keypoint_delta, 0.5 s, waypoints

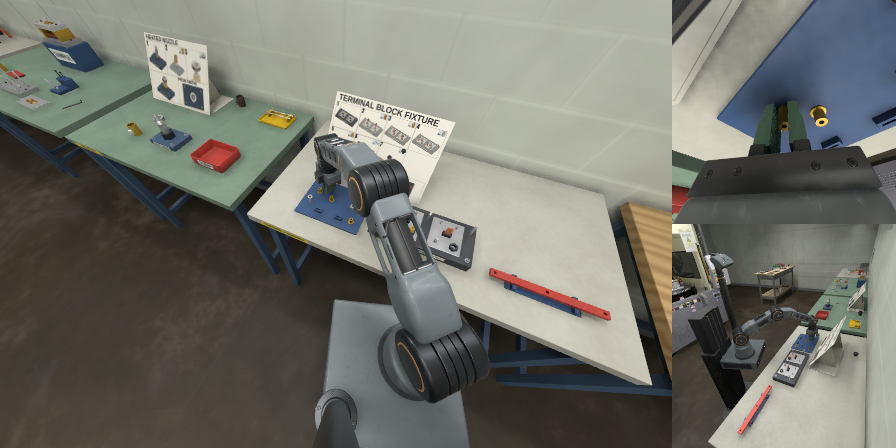R -27 638 597, 0 100 0, 50 0 -86, 13. Base. Camera 671, 0 83 56, 100 0 0

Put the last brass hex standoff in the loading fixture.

R510438493506500489493500512
